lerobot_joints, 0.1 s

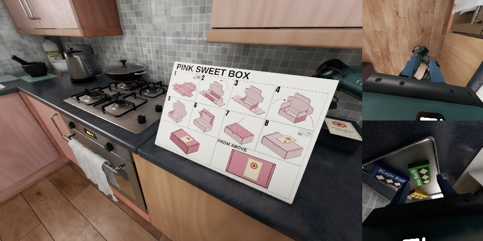R joints 102 69 -97 60 -64 86 -68, 519 -497 58, 23 38 -90, -86 51 -1, 70. L joints 114 81 -77 134 -60 113 -81, 264 308 134, 0 0 -100, 64 -77 0, 36. Torso joints 320. Base. Camera 117 -17 358, 82 -16 -55, -19 -98 0
{"right_j1.pos": 102.2, "right_j2.pos": 68.6, "right_j3.pos": -96.5, "right_j4.pos": 59.9, "right_j5.pos": -64.4, "right_j6.pos": 85.9, "right_j7.pos": -68.0, "right_grip.pos": 64, "left_j1.pos": 114.1, "left_j2.pos": 81.2, "left_j3.pos": -77.4, "left_j4.pos": 133.6, "left_j5.pos": -60.2, "left_j6.pos": 112.9, "left_j7.pos": -81.1, "left_grip.pos": 32, "t1.pos": 320.4, "forward.pos": 0.0, "left.pos": 0.0, "turn_left.pos": 0.0}

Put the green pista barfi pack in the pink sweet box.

{"right_j1.pos": 101.0, "right_j2.pos": 68.5, "right_j3.pos": -96.6, "right_j4.pos": 60.0, "right_j5.pos": -64.2, "right_j6.pos": 84.5, "right_j7.pos": -67.9, "right_grip.pos": 61, "left_j1.pos": 114.1, "left_j2.pos": 81.2, "left_j3.pos": -77.4, "left_j4.pos": 133.6, "left_j5.pos": -60.2, "left_j6.pos": 112.9, "left_j7.pos": -81.2, "left_grip.pos": 32, "t1.pos": 320.4, "forward.pos": 0.0, "left.pos": 0.0, "turn_left.pos": 0.0}
